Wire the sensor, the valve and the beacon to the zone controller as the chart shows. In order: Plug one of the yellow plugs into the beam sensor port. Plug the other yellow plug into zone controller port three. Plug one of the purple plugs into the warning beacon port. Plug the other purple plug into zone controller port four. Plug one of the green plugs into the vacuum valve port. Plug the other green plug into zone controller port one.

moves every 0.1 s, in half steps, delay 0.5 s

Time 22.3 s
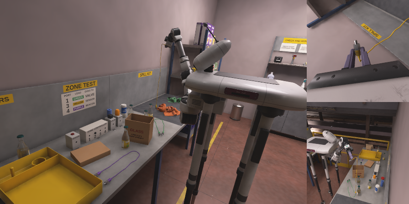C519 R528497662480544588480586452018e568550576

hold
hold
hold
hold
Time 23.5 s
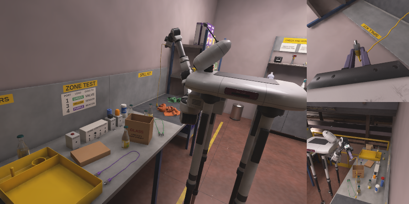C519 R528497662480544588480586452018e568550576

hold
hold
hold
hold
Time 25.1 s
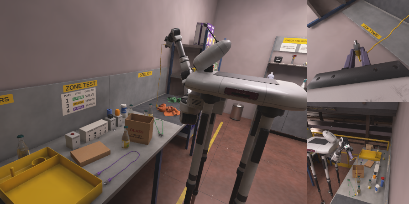C519 R528497662480544588480586452018e568550576

hold
hold
hold
hold
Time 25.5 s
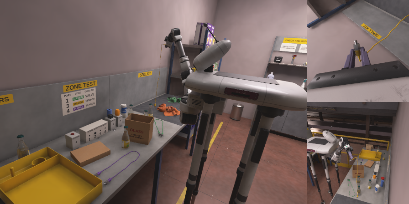C519 R528497662480544588480586452018e568550576

hold
hold
hold
hold
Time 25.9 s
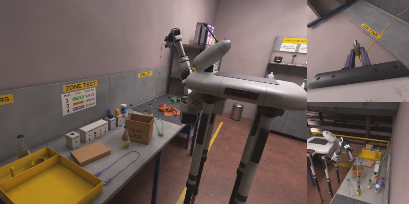C519 R528497662480544588480586452018e568550576

hold
hold
hold
R494506498
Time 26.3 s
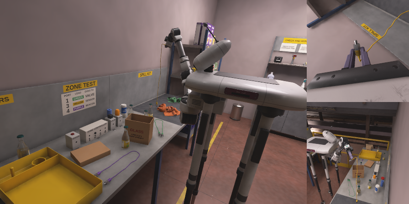C519 R528497662480544588480586452018e568550576

R486516497
R476532496500500498500
R463548493500498496500
R447568488497494492500
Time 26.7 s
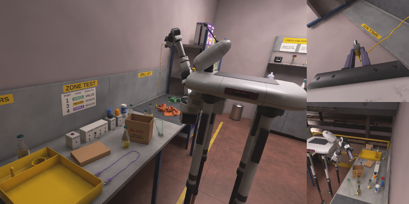C519 R528497662480544588480586452018e568550576

R435584485495492486500
R426592478491488481500
R423592470486482477500e475540520
R423586460482476475500
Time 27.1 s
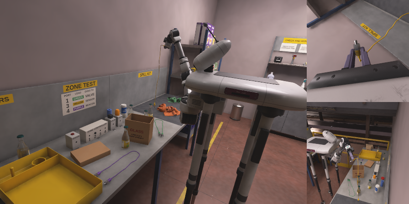C519 R525501662480544588481586453018e569553578

R422580450478474474500
R421570436474470472500
R422560426472466474500
R423546416474464478500e461488493
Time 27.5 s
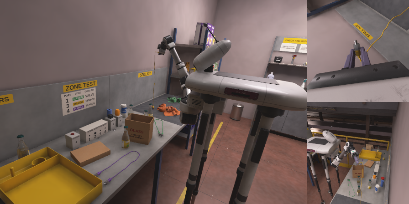C519 R512517658480549585492586449018e569563584

R427534409477464482500e473478488
R432522401481462485500e479476488
R434512397485460487500e483474485
R436506395491460491500e481478487
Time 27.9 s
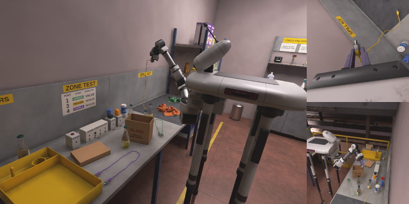C519 R496535648476565572518576438018e562567586

R438502392497462492500
R438502394499462492500
R438504394501462492500
R442508394503462492500
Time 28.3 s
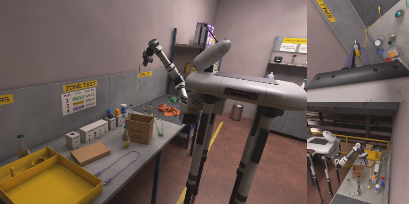C519 R480543629470579553545561435018e555564584

R444510392503462492500
R444514392501462492500e449504488
R446518392501462492500e445506486
R448522392501460490500e445506484
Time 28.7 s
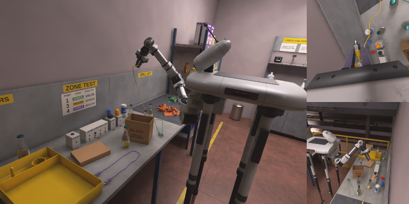C519 R467544607463583540566555449018e550560582

R450524391503460490500e444504480
R452528391503462490500e442506478
R454532391501462488500
R454536393501462488500
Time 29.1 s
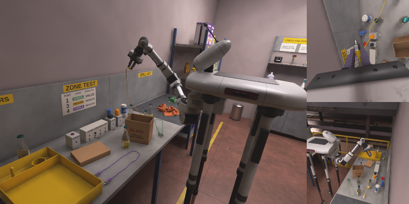C519 R455546584458585531581551471018e541560579

R456538393503462490500
R458538393505462490500
R458538395507462489500
R458542397507462489500e436512455
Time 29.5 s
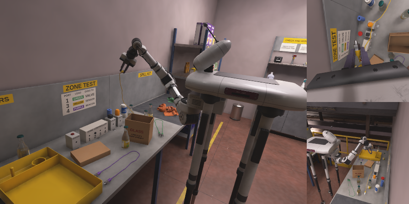C519 R445551564457588522589545493018e529561575

R460546397507460487500e436516453
R460554401507460487500e440518452
R465562404505460490500e447524458
R470578418501462492500e454542473
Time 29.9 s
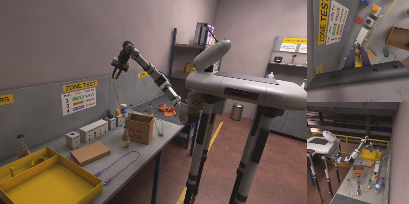C519 R434559539461591512590536523018e517562569

R477590432500460494500e473540494
R485604457496462496500e495542518
R492612477496464500500
R489618487494470500500
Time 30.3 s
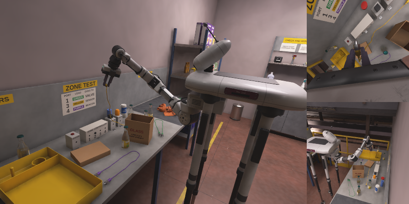C519 R426569517466594507583526550018e503565559

R481618487494476500500
R475618488496482502500
R473614488498488502500
R471614488
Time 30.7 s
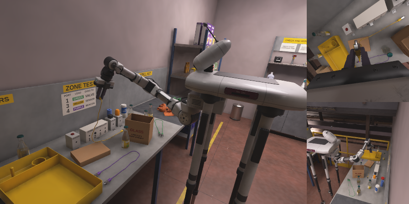C519 R420588502470595498567522571018e497573556

R469612486500498500500e485560491
R469604486e485558487
R473588488
R481556493
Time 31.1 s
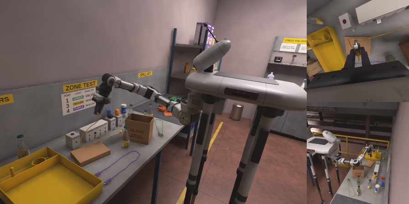C519 R417613499471595489552525582018e497588562

R492528497
R498510500
hold
hold
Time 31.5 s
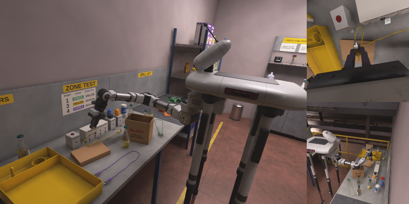C519 R410636497471595488550526583018e494600560

hold
hold
hold
R489512489
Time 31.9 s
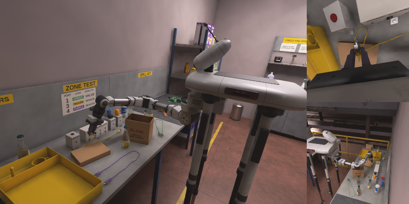C519 R408644496471595488550526583018e493604559

R476528478
R463546463502500500500
R455556457502500502500
R457554457
R465542467
R478528478
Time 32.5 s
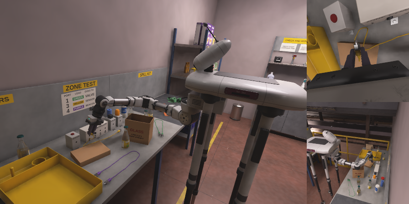C519 R407645495471595488550526583018e492605558

R487516487
R494506494
hold
hold
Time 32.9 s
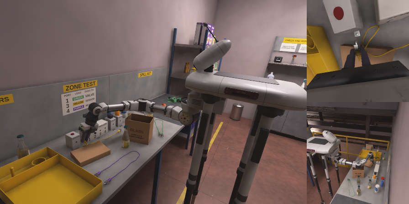C519 R399656487471595489550525583018e486608548

hold
hold
R500500502
R496502506
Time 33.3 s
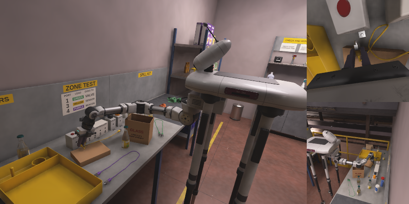C519 R395660484470595489550526583018e484610544

R495502508
R495502510
R495500510
R495500512
